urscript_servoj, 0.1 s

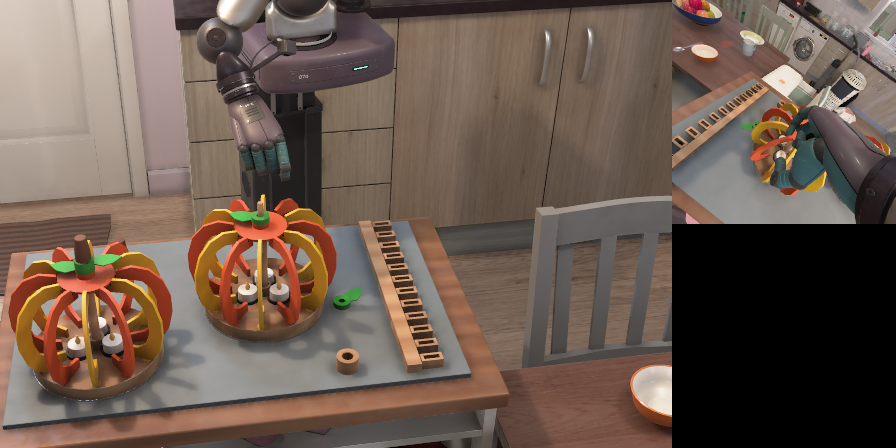R joints 4 35 -45 117 89 54 -104, 455 -185 212, 3 21 -98, 100 -1 3, 23, tips 16 20 107, 17 74 108, 6 44 74, -10 40 66, -21 39 59. Torso joints 820. Base. Camera 1829 -634 1076, -77 31 -56, 37 93 1
servoj([0.0668, 0.6039, -0.7931, 2.0412, 1.5518, 0.9459, -1.8155])
rq_move(193)
set_thumb([0.016, 0.020, 0.107])
set_index([0.017, 0.074, 0.108])
set_middle([0.006, 0.044, 0.074])
set_ring([-0.010, 0.040, 0.066])
set_little([-0.021, 0.039, 0.059])
set_torso([0.820])
set_base([0.000, 0.000, 0.0000])

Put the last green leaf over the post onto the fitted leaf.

servoj([0.0878, 0.6424, -0.7845, 1.9895, 1.4697, 1.0636, -1.8975])
rq_move(191)
set_index([0.016, 0.074, 0.108])
set_ring([-0.010, 0.041, 0.066])
set_little([-0.021, 0.040, 0.059])
